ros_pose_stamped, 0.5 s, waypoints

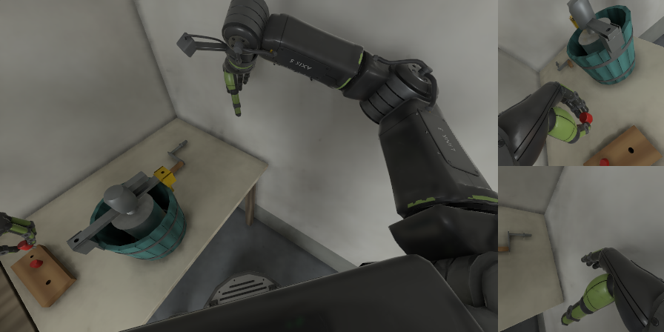R 554 -73 1150, 0 -1 -100, 100 0 0, 96, tips 15 -12 123, 21 106 124, 4 106 125, -13 107 122, -28 104 102. L 345 525 948, -1 0 -100, -63 78 1, 14, tips 14 -30 124, 24 -59 125, 6 -58 125, -10 -43 56, -22 -41 51. Base. Camera 96 -13 1434, 60 -13 -79, -22 -98 0
right_pose: {position: {x: 0.5544, y: -0.0728, z: 1.1496}, orientation: {x: 0.707, y: 0.707, z: -0.003, w: 0.004}}
right_gripper: {position: 0.0960}
right_thumb: {thumb_x: 0.0150, thumb_y: -0.0120, thumb_z: 0.1231}
right_index: {index_x: 0.0211, index_y: 0.1057, index_z: 0.1242}
right_middle: {middle_x: 0.0040, middle_y: 0.1062, middle_z: 0.1253}
right_ring: {ring_x: -0.0125, ring_y: 0.1067, ring_z: 0.1216}
right_little: {little_x: -0.0282, little_y: 0.1044, little_z: 0.1022}
left_pose: {position: {x: 0.3454, y: 0.5255, z: 0.9481}, orientation: {x: 0.332, y: -0.943, z: -0.003, w: 0.004}}
left_gripper: {position: 0.0135}
left_thumb: {thumb_x: 0.0144, thumb_y: -0.0299, thumb_z: 0.1241}
left_index: {index_x: 0.0236, index_y: -0.0594, index_z: 0.1253}
left_middle: {middle_x: 0.0056, middle_y: -0.0576, middle_z: 0.1252}
left_ring: {ring_x: -0.0099, ring_y: -0.0431, ring_z: 0.0559}
left_little: {little_x: -0.0215, little_y: -0.0413, little_z: 0.0511}
base: {forward: 0.0000, left: 0.0000, turn_left: 0.000}

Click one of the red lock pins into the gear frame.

right_pose: {position: {x: 0.5543, y: -0.0730, z: 1.1497}, orientation: {x: 0.707, y: 0.707, z: -0.001, w: 0.000}}
right_thumb: {thumb_x: 0.0149, thumb_y: -0.0119, thumb_z: 0.1231}
left_pose: {position: {x: 0.3248, y: 0.4321, z: 1.0222}, orientation: {x: 0.166, y: -0.986, z: -0.001, w: 0.008}}
left_gripper: {position: 0.0000}
left_thumb: {thumb_x: 0.0160, thumb_y: -0.0465, thumb_z: 0.1193}
left_index: {index_x: 0.0218, index_y: -0.0496, index_z: 0.1216}
left_middle: {middle_x: 0.0055, middle_y: -0.0515, middle_z: 0.1228}
left_ring: {ring_x: -0.0100, ring_y: -0.0434, ring_z: 0.0557}
left_little: {little_x: -0.0211, little_y: -0.0413, little_z: 0.0511}
base: {forward: -0.0001, left: 0.0001, turn_left: -0.001}
